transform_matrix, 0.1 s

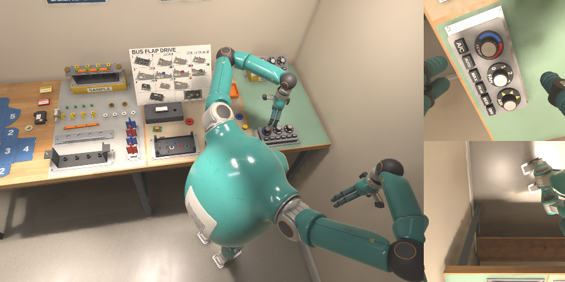R 290 -301 245, 0 0 -100, -93 36 0, 126, tips 0 -75 146, 12 74 147, -12 74 147. L 360 205 164, -1 1 -100, 73 69 0, 90, tips 0 55 145, 12 -52 147, -12 -53 147. Base. Camera -451 -279 1217, 37 41 -83, 82 -57 8
right matrix: -0.362 -0.932 -0.002 0.290 -0.932 0.362 -0.003 -0.301 0.004 0.001 -1.000 0.245; gripper: 0.126; thumb: 0.000 -0.075 0.146; index: 0.012 0.074 0.147; middle: -0.012 0.074 0.147
left matrix: -0.688 0.726 -0.008 0.360 0.726 0.688 0.007 0.205 0.011 -0.001 -1.000 0.164; gripper: 0.090; thumb: 0.000 0.055 0.145; index: 0.012 -0.052 0.147; middle: -0.012 -0.053 0.147
base: 0.000 0.000 0.000

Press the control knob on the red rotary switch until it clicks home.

done
